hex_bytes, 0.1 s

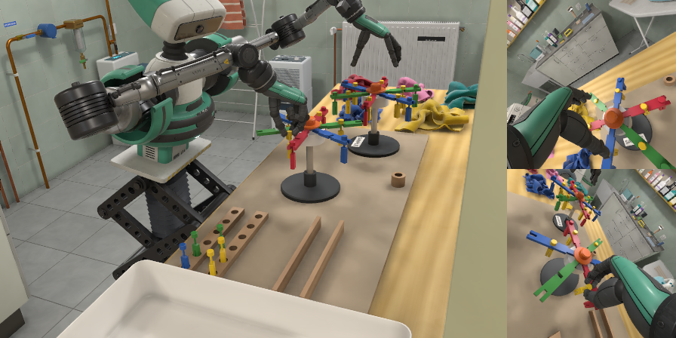R 54 433 1074, 1 100 -1, 94 -1 35, 7, tips 15 36 124, 24 59 125, 6 58 125, -10 41 61, -21 40 55. L 324 373 1402, 0 100 -1, -97 0 25, 96, tips 15 12 123, 21 -106 124, 4 -106 125, -13 -107 122, -28 -104 102. Base. Camera 640, -3 44 90, 100 7 0

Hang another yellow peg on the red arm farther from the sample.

7D682D8037FA7FB7F1FFF800800800800800800800800800800800800800800800800800800800800800000800800800800800800800800800800800800800800800800800800
